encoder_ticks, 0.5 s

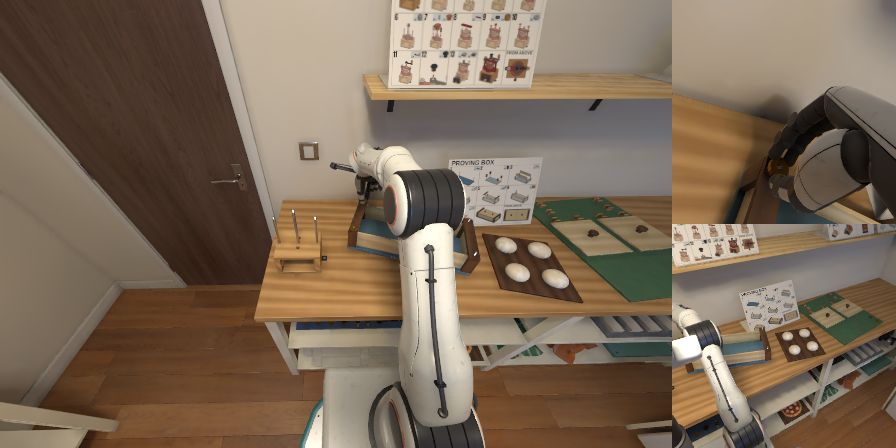R joints -6 35 79 -39 41 37, 817 38 1007, 0 0 -100, 93 -37 0, 17, tips 17 47 176, 35 84 178, 10 87 178, -14 61 79, -31 60 72. Torso joints 544. Base. Head 0 44. Camera 25 157 1615, 72 0 -70, 0 -100 0
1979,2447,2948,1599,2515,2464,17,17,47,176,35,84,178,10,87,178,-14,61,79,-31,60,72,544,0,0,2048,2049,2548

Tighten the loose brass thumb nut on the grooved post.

1985,2443,2949,1628,2504,2416,21,17,45,176,35,87,178,9,90,179,-15,61,79,-30,59,73,544,0,0,2048,2049,2548
